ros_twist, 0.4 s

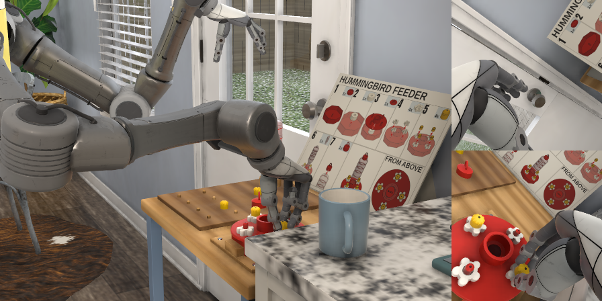R 629 -403 71, 0 0 -100, 84 55 0, 10, tips 16 37 134, 26 64 135, 6 62 135, -11 46 60. L 698 212 312, 18 27 -95, -98 3 -18, 104, tips 9 10 133, 25 -112 135, 6 -113 135, -11 -113 131. Base. Camera 280 -1519 508, 21 95 -25, 98 -22 -1

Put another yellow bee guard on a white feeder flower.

right_twist: {linear: {x: -0.001, y: 0.001, z: -0.004}, angular: {x: 0.00, y: 0.00, z: 0.00}}
right_gripper: {position: 0.000}
right_thumb: {thumb_x: 0.000, thumb_y: -0.010, thumb_z: 0.003}
right_index: {index_x: 0.001, index_y: 0.004, index_z: 0.002}
right_middle: {middle_x: -0.001, middle_y: 0.004, middle_z: 0.002}
right_ring: {ring_x: 0.000, ring_y: 0.000, ring_z: 0.000}
left_twist: {linear: {x: 0.000, y: 0.000, z: 0.000}, angular: {x: 0.00, y: 0.00, z: 0.00}}
left_gripper: {position: 0.104}
left_thumb: {thumb_x: 0.000, thumb_y: 0.000, thumb_z: 0.000}
left_index: {index_x: 0.000, index_y: 0.000, index_z: 0.000}
left_middle: {middle_x: 0.000, middle_y: 0.000, middle_z: 0.000}
left_ring: {ring_x: 0.000, ring_y: 0.000, ring_z: 0.000}
cmd_vel: {linear: {x: 0.000, y: 0.000}, angular: {z: 0.000}}
